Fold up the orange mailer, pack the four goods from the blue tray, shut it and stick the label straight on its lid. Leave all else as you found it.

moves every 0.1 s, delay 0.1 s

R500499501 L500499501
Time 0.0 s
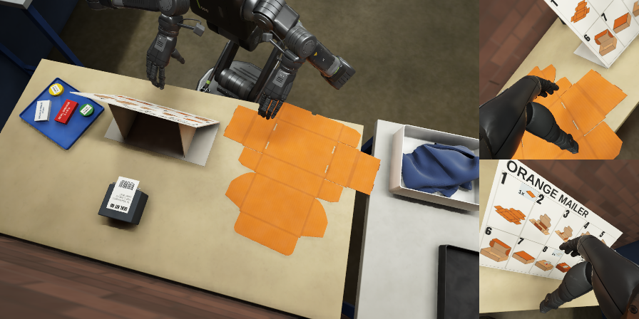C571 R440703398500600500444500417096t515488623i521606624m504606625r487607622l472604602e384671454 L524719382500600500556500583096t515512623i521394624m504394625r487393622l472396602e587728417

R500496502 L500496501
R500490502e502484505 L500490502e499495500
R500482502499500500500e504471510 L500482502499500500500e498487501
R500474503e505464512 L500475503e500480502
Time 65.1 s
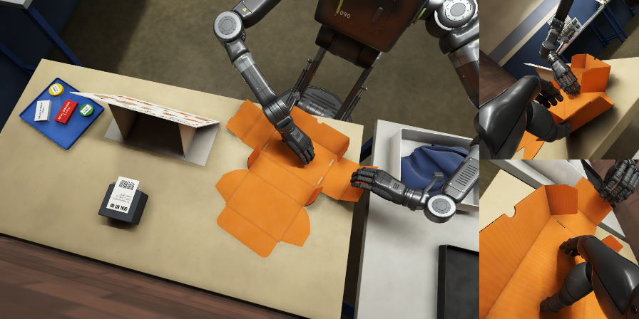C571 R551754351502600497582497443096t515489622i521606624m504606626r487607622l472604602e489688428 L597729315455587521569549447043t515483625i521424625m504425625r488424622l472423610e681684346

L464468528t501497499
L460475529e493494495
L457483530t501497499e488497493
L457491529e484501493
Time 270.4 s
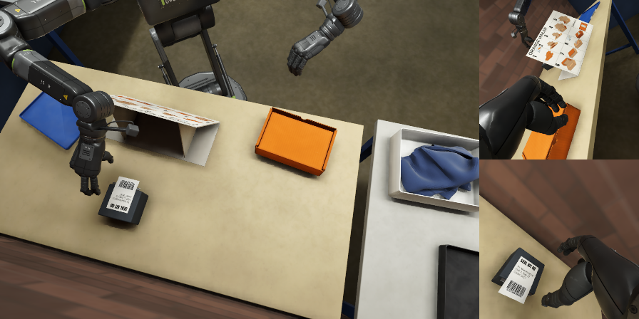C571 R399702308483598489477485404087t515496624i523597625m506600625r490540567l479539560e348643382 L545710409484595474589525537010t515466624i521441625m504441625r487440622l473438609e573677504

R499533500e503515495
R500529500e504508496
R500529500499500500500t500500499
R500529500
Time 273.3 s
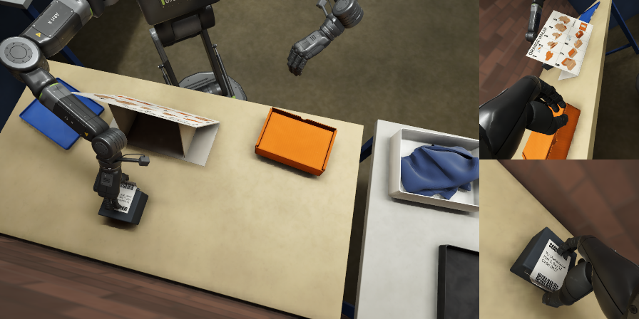C571 R398735303487599503477500403080t515499624i523594625m507594625r490540566l478539560e355658376 L546710409484595474589525537010t515466624i521441625m504441625r487440622l473438609e573677504

R501498504502500500500
R501498505503500500500t500511500i500490500m500490500
R501498507t500506500i500495500m500495500
R501499508t500509500i500491500m500492500
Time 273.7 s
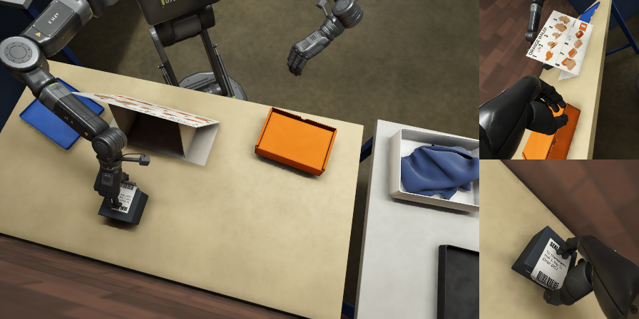C571 R399734305487599505477502403068t515506624i523589625m506588625r490540566l478539560e355657376 L546710409484595474589525537010t515466624i521441625m504441625r487440622l473438609e573677504

R501499508501500499500t500505500i500489500
R501499508t500509500i500488500m500490500
R501499508t500511500i500488500m500488500
R502499508501500500500t500510500i500488500m500488500
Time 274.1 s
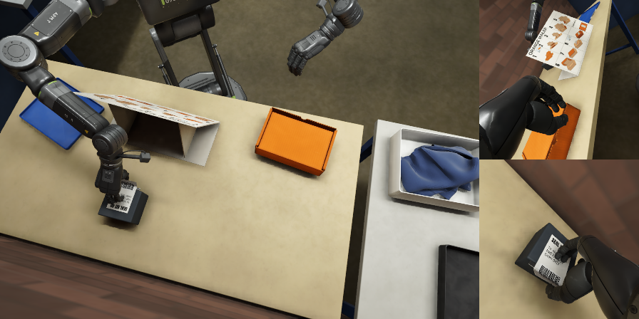C571 R399734308488599507477504403049t515514624i523577625m506579625r490540566l478539560e353657376 L546710409484595474589525537010t515466624i521441625m504441625r487440622l473438609e573677504

R501499508t500509500i500490500m500488500
R501499508t500509500i500488500m500488500
R501498508t500510500i500495500m500492500
R501498506501500500500t500510500i500494500m500494500
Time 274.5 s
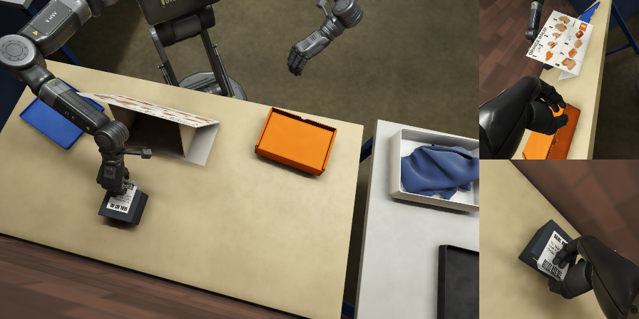C571 R400734311488599507477504403022t515526624i523563626m506563626r490540566l478539560e352657377 L546710409484595474589525537010t515466624i521441625m504441625r487440622l473438609e573677504

Rt500501499i500497499m500498499
Rt501506498i499493498m500494498r500500498l501500498
Rt500503500i500499500m500499500r500500499l501500500
Rt500502501i500497501m500496501
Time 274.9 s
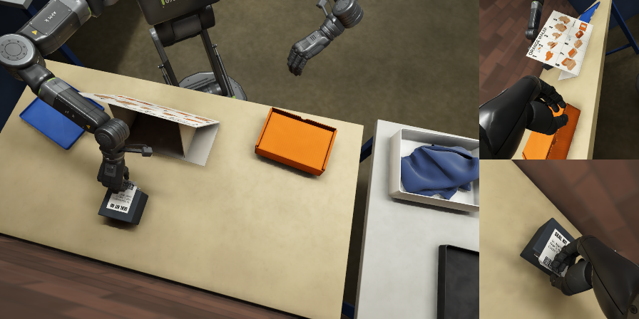C571 R400734312488599508477505403005t515535623i523555624m506556624r490540565l479539559e352657377 L546710409484595474589525537010t515466624i521441625m504441625r487440622l473438609e573677504

Rt499501501i501498501m500497501r500500501l500500501
Rt500503500i500495500m500495500
Rt500505500i500499500
Rt500505500m500499499
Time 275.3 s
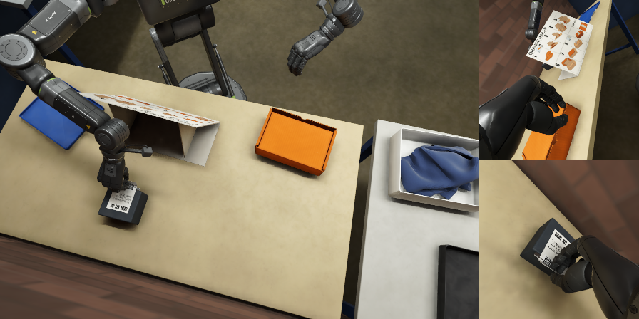C571 R400734312488599508477505403003t515536624i524554626m507554626r490540566l479539560e352657377 L546710409484595474589525537010t515466624i521441625m504441625r487440622l473438609e573677504

Rt500504498i499496498m499496498
Rt501508496i499492497m499493496r500500497l500500498
Rt501512495i498490497m499491496
Rr500500497l501500497
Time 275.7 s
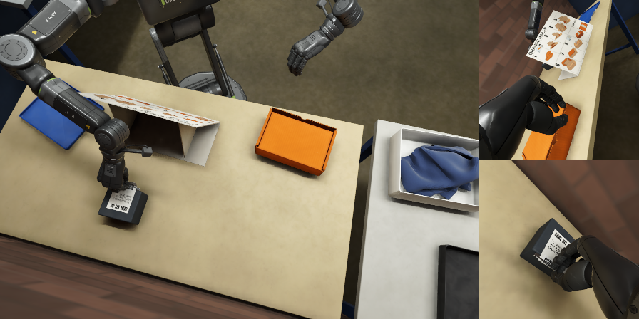C571 R400734312488599508477505403000t515539624i524554626m506553626r490540566l479539559e352657377 L546710409484595474589525537010t515466624i521441625m504441625r487440622l473438609e573677504

R500494499499500500500r500500497
R499489496498500500500r500500497l501501497
R498484493496500501500r500500497
R497483491495500501500i498494497r500500497l500500498e501491500
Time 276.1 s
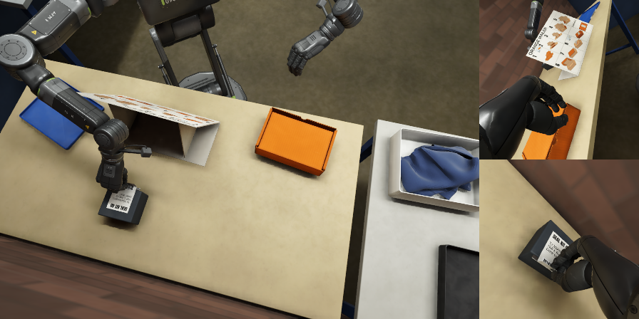C571 R400732311487599507477504403000t515540623i524552626m506551625r490540561l479539556e352657377 L545710409484595474589525537010t515466624i521441625m504441625r487440622l473438609e573677504

R497482490494500501500r500501497l500500498e501491500
R497481489493500502500e499496501
R496481488493500502500e499497501
R496479486493500502500r499501498l500501498
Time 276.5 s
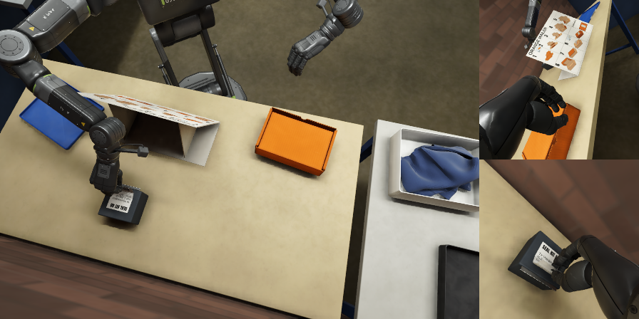C571 R399725306485599498477495403000t515540623i523551625m506551625r491540558l479540553e352654378 L546710409484595474589525537010t515466624i521441625m504441625r487440622l473438609e573677504

R496477485492500502500
R496476487491500502500
R496473488491500502500r500502499l500501499
R497469490491500502500
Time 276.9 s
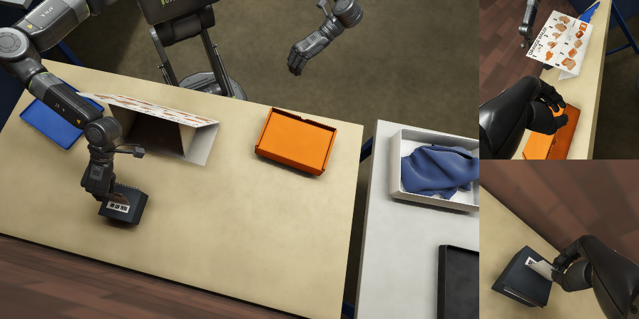C571 R397716299482598487477483404000t515540624i523551625m506551625r490541556l478541551e352652378 L546710409484595474589525537010t515466624i521441625m504441625r487440622l473438609e573677504

R498465495491500502500
R499461499492500502500e495489505
R499453502493500502500e495485506
R500448504495500501500e496483506
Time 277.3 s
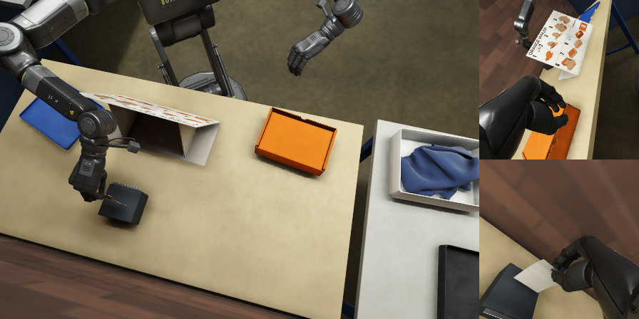C571 R397702295480595475478471407000t515540624i523551625m506551625r490543556l478542551e350649379 L546710409484595474589525537010t515466624i521441625m504441625r487440622l473438609e573677504

R501446505497500501500e497483506
R501445505497500501500e499484505
R501446505497500501500e500484505
R501445504497500501500e501483505
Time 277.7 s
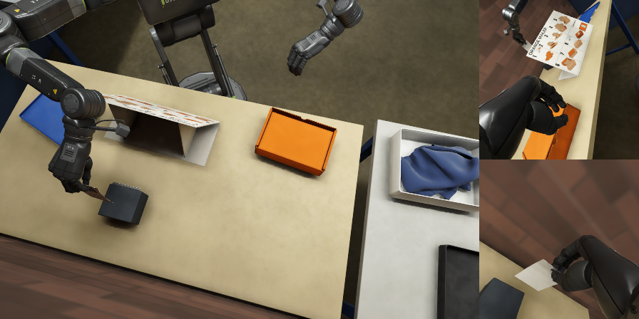C571 R397679297478593469479465409000t515540624i523551625m506551625r490543556l478542551e348642382 L546710409484595474589525537010t515466624i521441625m504441625r487440622l473438609e573677504

R500446504497500501500e503483504
R500449504497500501500e504483504
R500468503
R500487502499500500500
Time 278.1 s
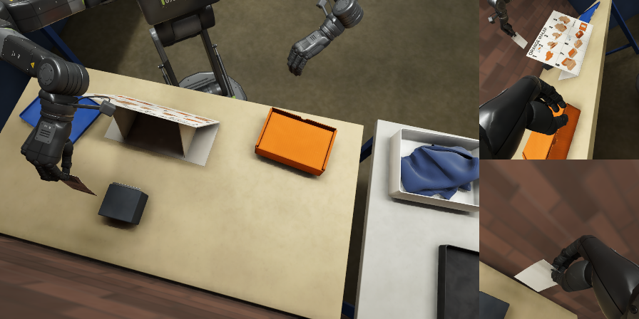C571 R397657298478591465479460411000t515540624i523551625m506551625r490543556l478542551e349635384 L546710409484595474589525537010t515466624i521441625m504441625r487440622l473438609e573677504

hold
hold
Rt500511496
hold
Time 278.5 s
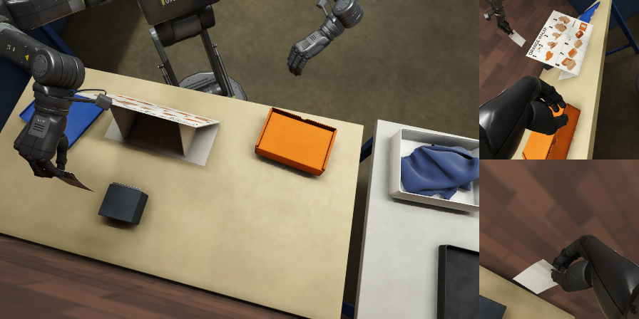C571 R397654298478591464479460411000t515540624i523551625m506551625r490543556l478542551e350634384 L546710409484595474589525537010t515466624i521441625m504441625r487440622l473438609e573677504

B500501499
B500506496
B501512491
B501519486
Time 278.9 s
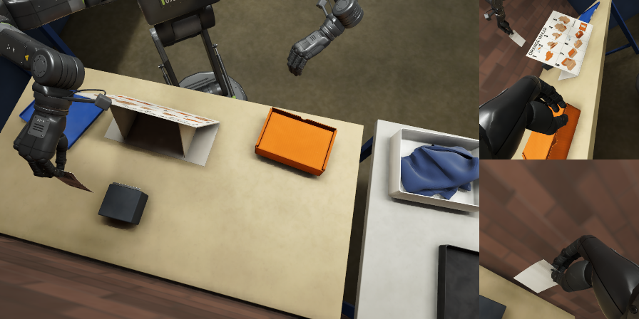C571 R397654299478591464479460411000t515540623i523551625m506551625r490543556l478542551e350634385 L546710409484595474589525537010t515466624i521441625m504441625r487440622l473438609e574677504

B501525482
B501531478
B502537474
B503542470
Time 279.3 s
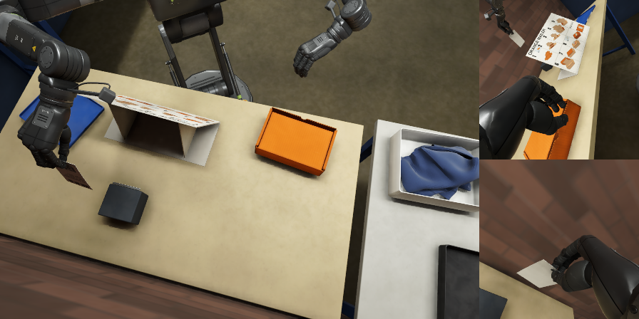C571 R397654305476591465474460412000t515540623i523551625m506551625r490543556l478542551e355634394 L552710408483595475591525532010t515466624i521441625m504441625r487440622l473438609e584677501

B503546466
B503551462
B504555459
B504559456
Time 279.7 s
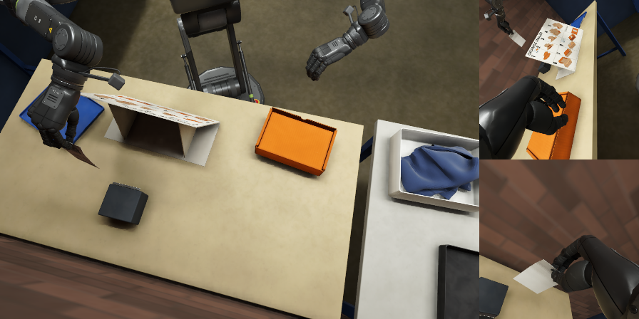C571 R398654317472591468465460415000t515540623i523551625m506551625r490543556l478542551e365634410 L563710404480595477594525523010t515466624i521441625m504441625r487440622l473438609e605677493

B504562455
R501499500 B505565453
B505567451
B505568450
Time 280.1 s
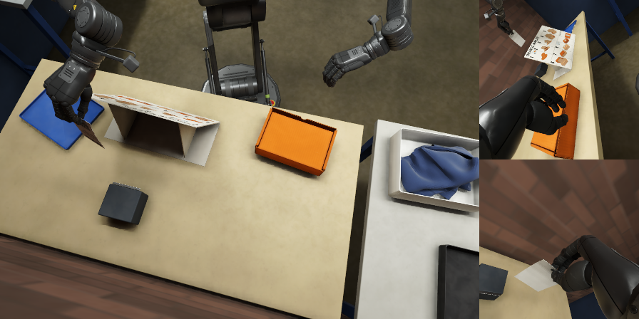C571 R402654334468591472454460421000t515540623i523551625m506551625r490543556l478542551e382634429 L577710397477595479596525510010t515466624i521441625m504441625r487440622l473438609e630677479

B506569449
B506568450
B505569450
Rt499511496i500495499 B505568450
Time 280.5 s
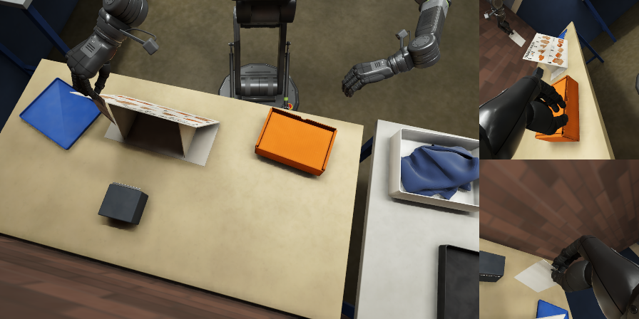C571 R410653351464591477443459429000t515540623i523551625m506551625r490543556l478542551e403634448 L591710387474595483597525495010t515466624i521441625m504441625r487440622l473438609e657677460

B505566452
B505563454
B504560456
B504557458
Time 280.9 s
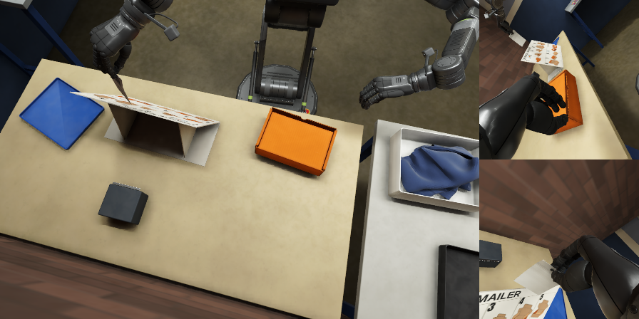C571 R419653366461590483433459438000t515540624i524551626m506551625r490543556l478542551e427634464 L604710375472595487595526481010t515466624i521441625m504441625r487440622l473438609e679677438

B504553461
B503549464
B502545467
B502540471
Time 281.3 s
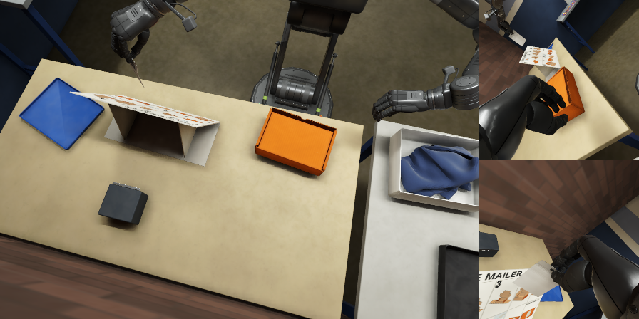C571 R428654377459591487426459446000t515540624i524551626m506551625r490543556l478542551e447634473 L613710364471595491592526470010t515466624i521441625m504441625r487440622l473438609e695677418

B502534475
B502528480
B501521484
B501515489
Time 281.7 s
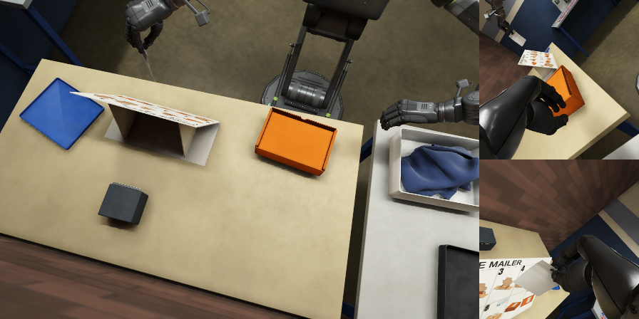C571 R435653384458590491422459452000t515540624i524551626m506551625r490543556l478542551e461634478 L618710357470595493589526463010t515466624i521441625m504441625r487440622l473438609e704677404

B500509493
hold
hold
hold
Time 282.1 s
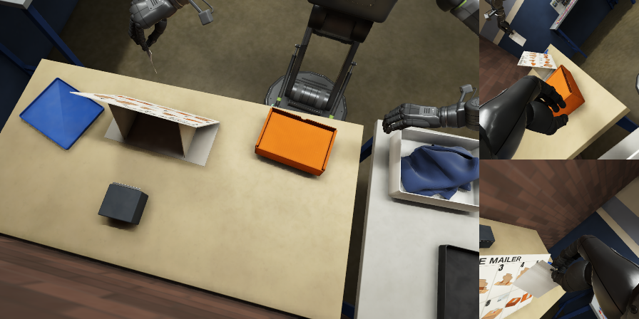C571 R436654386458591492421460454000t515540624i524551626m506551625r490543556l478542551e466634480 L619710355470595494588526461010t515466624i521441625m504441625r487440622l473438609e706677400

hold
hold
R504500500
R508503499500498500500
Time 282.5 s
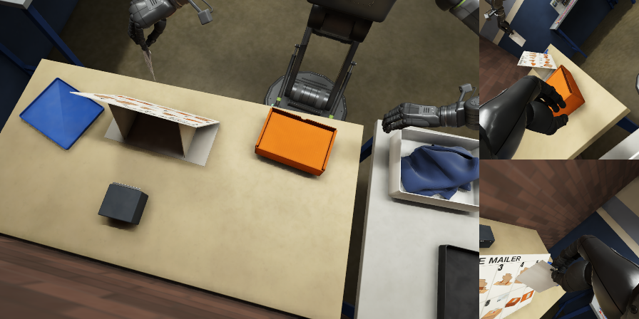C571 R436654386459591492421460454000t515540624i524551626m506551625r490543556l478542551e465634480 L618710355470595494588525461010t515466624i521441625m504441625r487440622l473438609e706677400

R515507497499497501500
R522510495498496501500
R531514493498494502500t500511496i498495497
R538518491498492502500
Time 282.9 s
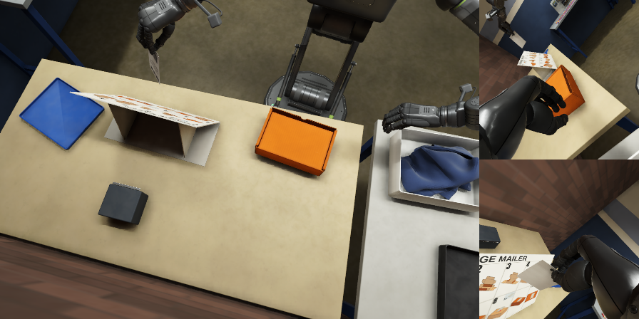C571 R442657385458590489423458452000t515540624i524551626m506551625r490543556l478542551e465635480 L619710355470595494588525461010t515466624i521441625m504441625r487440622l473438609e706677400

R544522489498491502500e501501492
R547523488498490502500e503499488
R549523488498490502500e503501485
R548524488498490502500e504503481
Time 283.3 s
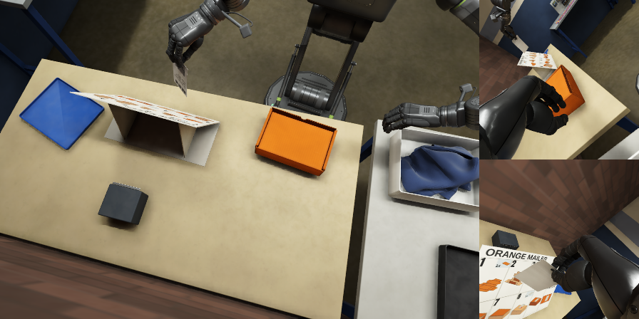C571 R460666380457588481432454443000t514540623i523551625m506551625r490543556l478542551e465635476 L619710355470595494588525461010t515466624i521441625m504441625r487440622l473438609e706677400

R549524487497490502500e506502477
R548525488497490502500e507503475
R547523488498491502500e508505472
R548523488498490502500e511505469 L497500500t500499500r500501500l500501500
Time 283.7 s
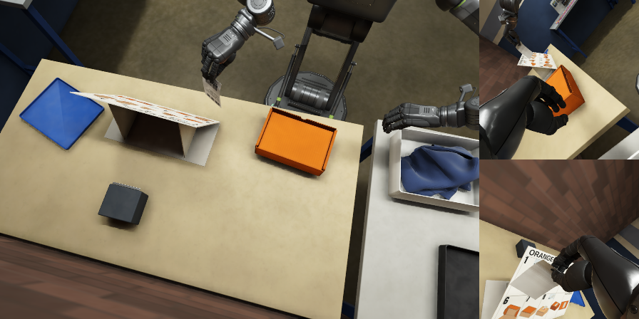C571 R481676374457586471442449436000t514540623i523551625m506551625r490543556l478542551e468637467 L619710355470595494588525461010t515466624i521441625m504441625r487440622l473438609e706677400

R548523488497490502500e513505468 L481504494503500499500i500501500m500501500
R547524488497490503500e516506466 L464508487506500497500t500498500i500502500m500502500r500502500l500502500
R546523487498490502500e519508465 L455511483506500496500t500495498i500503499
R546521486498491502500e522508464 L454511482506499496500t500498500i500502500m500502500r500502500
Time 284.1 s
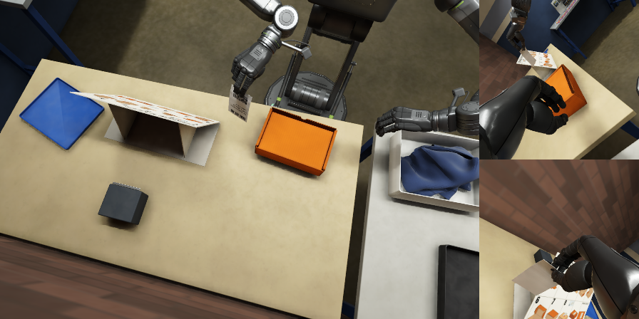C571 R502686368459583462454445431000t514540623i523551625m506551625r490543556l478542551e474639453 L611712352471596498589526462008t515465624i521442625m504441625r487441622l473439609e699681394

R548518485498492501500e525511463 L455511483506499496500t500497499i500502499l500501500
R549515484499493500500e530509463 L456510484506500497500t501491498i499505499m500503499r500502500l500502500
R550513484500494500500 L455510485506500497500t500501501i500500501m500501500
R549513483500494500500 L455511484506499496500t501495498i500503499m500502499r500505500l500505500
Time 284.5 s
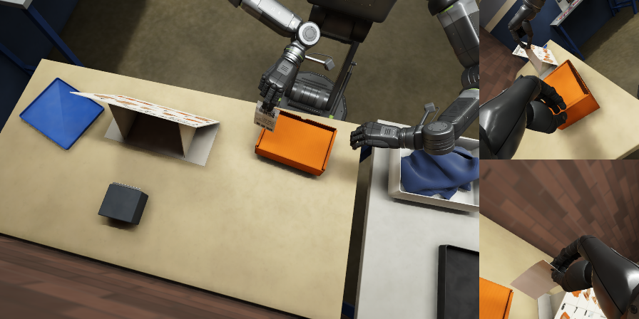C571 R522695361462581455463442427000t514540623i523551625m506551625r490543556l478542551e484643438 L592718344477597508590524465000t515460623i521445624m504444625r487443622l473441609e679686382

R542511485500494499500e529510474 L455511483506499496500t500503501i500500501m500501500r500503500l500501500
R535510487500495499500 L457510485505500497500t500499501i500504500m500504500r500504500l500504500
R528511489500496500500 L472505492503500498500
R524512491 Lt500498501i500504500m500504501
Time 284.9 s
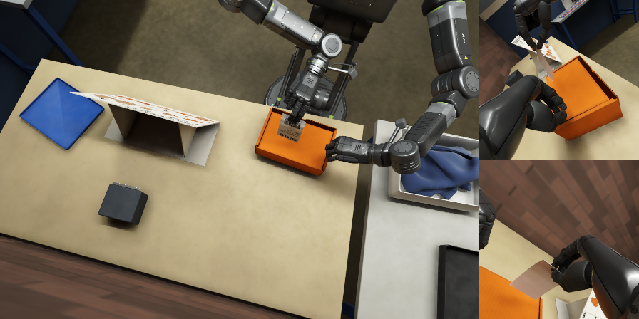C571 R543701353466581453470443424000t514540623i523551625m506551625r490543556l478542551e499648424 L572723337482597518592523467000t515459624i521447626m504447625r487448622l473445609e651685375

R514510495e513508491 Lt501490497i499507498m500502499
R505508498499499500500e506505496 Lt503474488i498516493m501507496
R499505500 L500499501t504467483i498519491m501509495
Lt507461475i499524487m501511494
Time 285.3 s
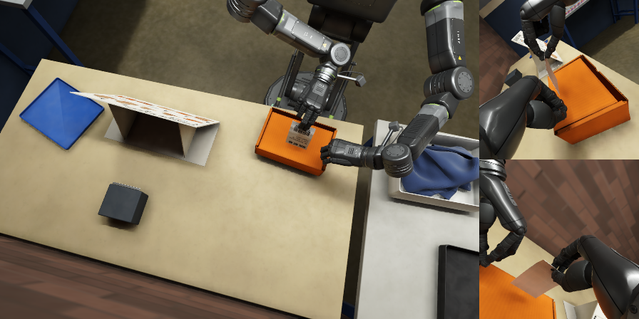C571 R548705351467581452471442423000t514540623i523551625m506551625r490543556l478542551e503651422 L572723336483597518592523468000t514456623i518448626m504450624r487449622l473447609e651685375

Lt507462476
Lt506464477
Lt506466478
hold
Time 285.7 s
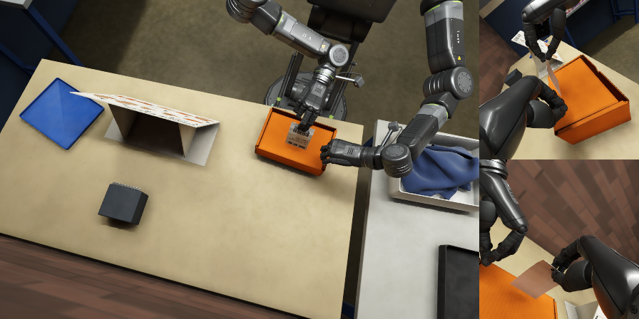C571 R547706351467581452471443423000t514540623i523551625m506551625r490543556l478542551e503651422 L571723336483597518592522468000t515452622i522448626m507450624r487449622l473447609e651685375

R500498501
hold
R499498502t501511496
hold
hold
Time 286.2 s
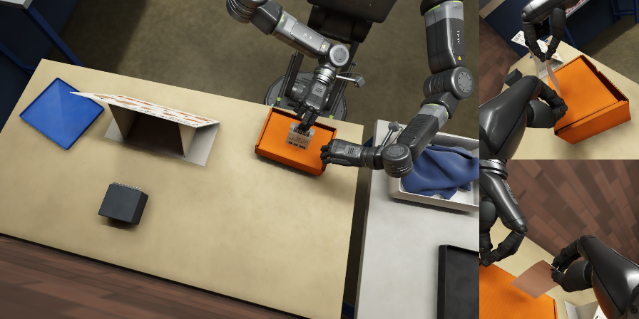C571 R548705351467581452471443423000t514540623i523551625m506551625r490543556l478542551e503651422 L571723336483597518592523468000t516452622i522448626m507450624r487449622l473447609e651685375

R500499501
hold
R499501500500500501500
R498502499501499501500
R497504498501499502500
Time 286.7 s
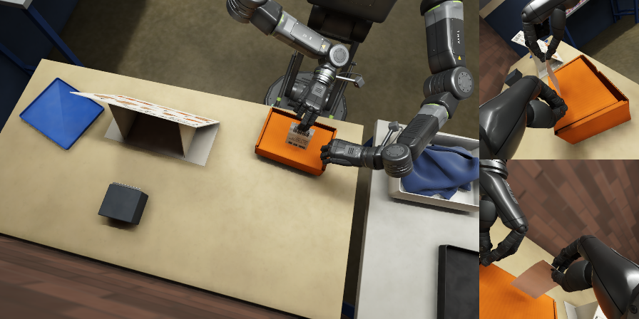C571 R547706351466581452472442423000t514540623i523551625m506551625r490543556l478542551e503651422 L572723336483597518592523468000t516452622i522448626m507450624r487449622l473447609e651685375

R497505499500499502500
R498505500
R498504500
R499502501
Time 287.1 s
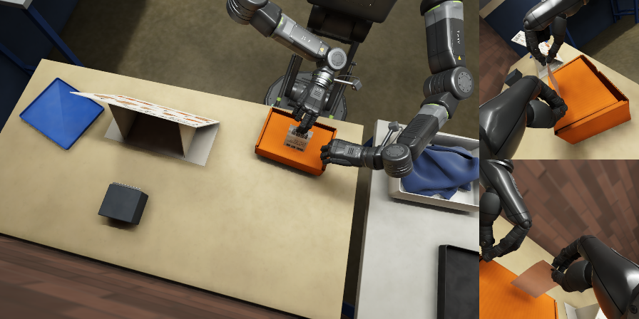C571 R547708350465580452474442423000t514540623i523551625m506551625r490543556l478542551e503652422 L571723336483597518592523468000t516452622i522448626m507450624r487449622l473447609e651685375

R500503502
R501505504
R502507506
R502507508
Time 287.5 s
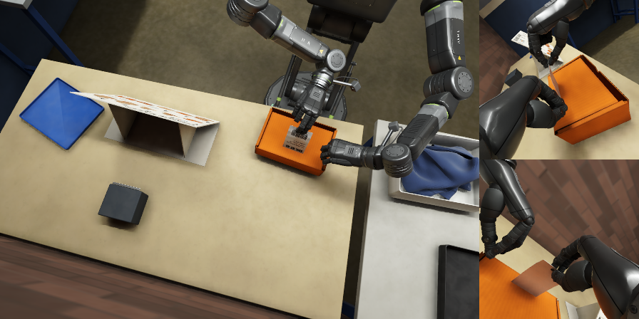C571 R547710350466580452474442423000t514540623i523551625m506551625r490543556l478542551e503653422 L571723336483597518592523468000t516452622i522448626m507450624r487449622l473447609e651685375

R503508509e501503499
R503510510e503504498
R504512512e503506498
R504513513
